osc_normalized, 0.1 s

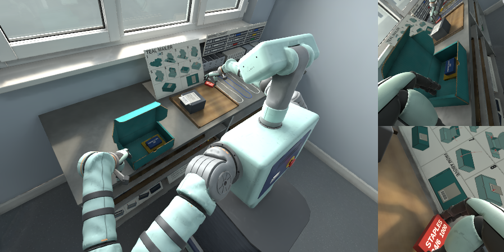R 646 -424 769, 0 0 -100, 91 42 0, 60, tips 13 7 105, 17 81 107, 3 78 105. L 334 370 877, 0 0 -100, -64 77 0, 81, tips 13 11 103, 18 -89 104, 3 -89 105. Base. Camera -29 469 1537, 44 -50 -75, -63 -76 14

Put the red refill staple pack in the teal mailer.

[-0.005, -0.001, 0.157, 0.000, 0.000, 0.000, -0.13, 0.000, 0.000, 0.000, 0.000, 0.000, 0.000, 0.000, 0.000, 0.000, 0.000, 0.000, 0.000, 0.000, 0.000, 0.000, -1.00, 0.000, 0.000, 0.000, 0.000, 0.000, 0.000, 0.000, 0.000, 0.000, 0.000, 0.000, 0.000]
